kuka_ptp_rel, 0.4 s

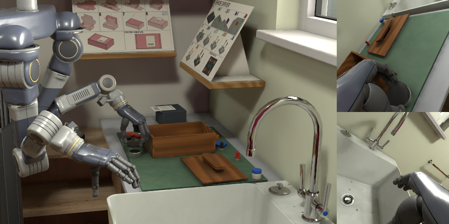R joints -87 11 138 130 36 -83 -46, 384 -328 991, 34 -1 -94, 94 1 34, 96, tips 15 -12 123, 21 106 124, 4 106 125, -13 107 122, -28 104 102. L joints 21 -23 20 130 34 -81 -44, 297 285 906, 2 0 -100, -99 17 -2, 49, tips 15 -12 124, 24 -76 125, 7 -77 126, -10 -40 64, -21 -39 57. Torso joints 646. Base. Camera 721 -1601 1557, -15 95 -27, 99 16 1

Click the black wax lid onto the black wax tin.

L: PTP_REL {A1 -0.20, A2 -0.71, A3 -0.68, A4 -1.93, A5 -0.19, A6 2.50, A7 -0.75}
L: GRIP(34.1)
